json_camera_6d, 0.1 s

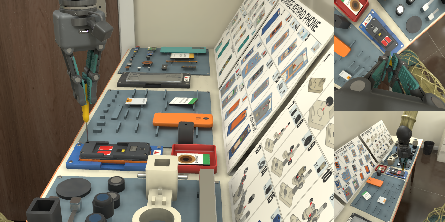R -152 -36 798, -1 92 39, -90 16 -40, 6. Base. Camera 404, 0 -92 -39
{"arm": {"position": [-0.152, -0.036, 0.798], "rotation": [0.430, 0.353, -0.831, -0.903, 0.161, -0.398], "gripper": 0.006}, "base": [0.000, 0.000, 0.000]}

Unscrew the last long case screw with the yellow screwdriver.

{"arm": {"position": [-0.152, -0.036, 0.798], "rotation": [0.087, 0.392, -0.916, -0.996, 0.027, -0.083], "gripper": 0.000}, "base": [0.000, 0.000, 0.000]}
